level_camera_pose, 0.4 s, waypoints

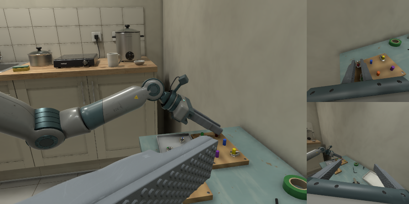R 77 74 53, 60 22 77, 78 6 -62, 128. L 208 326 631, 84 54 -3, -4 0 -100, 20. Camera 1172, -1 34 94, 100 2 0
R519519263560522577578506438128 L552582408584554497496500400020

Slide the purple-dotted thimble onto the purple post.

L548575394584554496496500400000
